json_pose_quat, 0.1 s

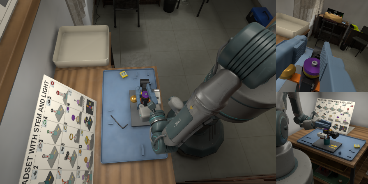R 484 203 174, 42 -90 -13, -91 -42 -1, 30. Camera 464 571 801, 8 -48 -88, -98 -22 3
{"arm": {"position": [0.484, 0.203, 0.174], "rotation": [0.350, 0.632, -0.406, 0.559], "gripper": 0.030}}

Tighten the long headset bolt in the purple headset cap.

{"arm": {"position": [0.488, 0.204, 0.173], "rotation": [0.346, 0.634, -0.401, 0.564]}}
